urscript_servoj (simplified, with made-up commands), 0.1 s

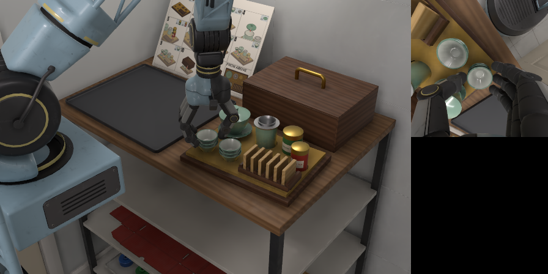R joints 17 47 34 122 -53 28 -85, 578 108 78, -3 3 -100, -78 62 4, 56, tips 0 -40 176, 30 33 178, 0 40 179, -30 35 178. Torso joints 633. Base. Camera -198 -745 838, 56 62 -56, 73 -68 -3
servoj([0.3006, 0.8165, 0.5857, 2.1303, -0.9190, 0.4924, -1.4795])
rq_move(162)
set_thumb([0.000, -0.040, 0.176])
set_index([0.030, 0.033, 0.178])
set_middle([0.000, 0.040, 0.179])
set_ring([-0.030, 0.035, 0.178])
set_torso([0.633])
set_base([0.000, 0.000, 0.0000])

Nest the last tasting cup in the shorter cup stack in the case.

rq_move(151)
set_thumb([0.000, -0.044, 0.176])
set_index([0.030, 0.039, 0.178])
set_middle([0.000, 0.044, 0.179])
set_ring([-0.030, 0.040, 0.178])
